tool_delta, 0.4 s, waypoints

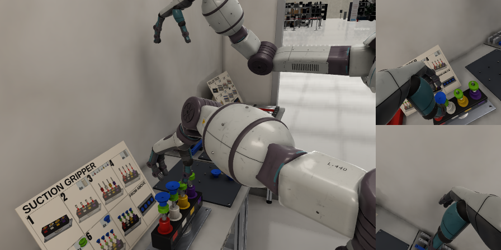R -70 88 1225, 0 100 0, -91 0 42, 119, tips 21 -14 152, 30 130 154, 6 130 155. L -61 447 739, 3 100 7, 90 0 -44, 53, tips 21 -21 153, 34 -95 154, 9 -95 154. Base. Camera 670, -1 36 93, 100 4 0

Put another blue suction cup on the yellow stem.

R500501500 L655497552500497524499t500501500i500500500m500500500 B500500500
